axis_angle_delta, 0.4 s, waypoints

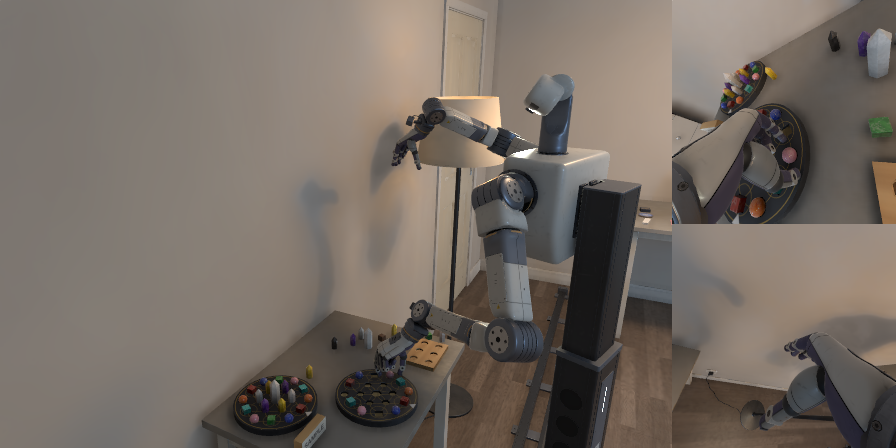R 605 -54 572, 0 0 -100, 100 0 0, 96, tips 15 -12 123, 21 106 124, 4 106 125, -13 107 122, -28 104 102. L 304 353 34, -1 0 -100, -65 -76 0, 28, tips 15 -17 125, 15 -77 125, 7 -43 74, -10 -40 65, -21 -39 59. Camera -529 1269 886, 72 -62 -30, -66 -75 -2

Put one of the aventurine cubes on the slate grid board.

right position: 0.0 0.0 0.0
left position: 0.7 -0.9 1.2; rotation: 0.00 0.00 -1.00 3.2; gripper: 2.9; thumb: 0.0 0.0 0.0; index: 0.0 0.1 0.0; middle: 0.0 0.0 0.0; ring: 0.0 0.0 -0.1; little: 0.0 0.0 0.0
